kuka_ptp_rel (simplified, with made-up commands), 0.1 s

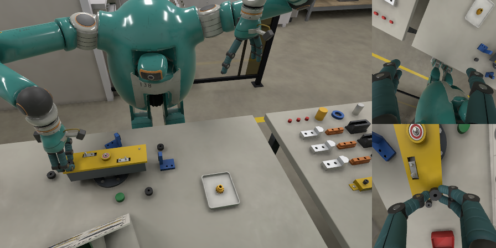R joints 83 80 -69 107 -85 85 -130, 451 -306 956, 0 0 -100, 100 -6 0, 15, tips 0 -16 144, 12 16 146, -12 16 146. L joints 110 95 -60 128 -55 103 -1, 300 270 1152, 1 0 -100, 42 -91 1, 126, tips 0 75 145, 12 -74 147, -12 -74 147. Torso joints 470. Base. Camera 939 -50 1548, -69 15 -70, 20 98 2

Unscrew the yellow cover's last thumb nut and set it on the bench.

R: PTP_REL {A1 0.16, A2 0.07, A3 0.10, A4 -0.03, A5 0.16, A6 0.20, A7 -0.06}
R: GRIP(0.6)
